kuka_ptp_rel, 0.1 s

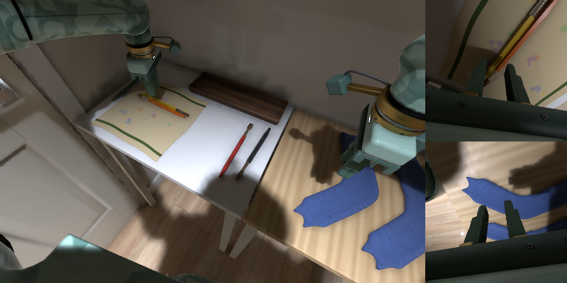R joints 104 41 -84 121 -125 118 141, 430 -149 941, 0 -1 -100, 98 -19 0, 26. L joints 109 49 -109 79 121 -90 -26, 592 358 855, 4 3 -100, -99 -14 -4, 28. Torso joints 234. Base. Head 19 54. Camera 181 24 1258, 55 19 -81, 33 -95 0

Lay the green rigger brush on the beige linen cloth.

L: PTP_REL {A1 0.17, A2 -0.39, A3 -0.70, A4 -1.86, A5 -0.44, A6 0.44, A7 6.21}
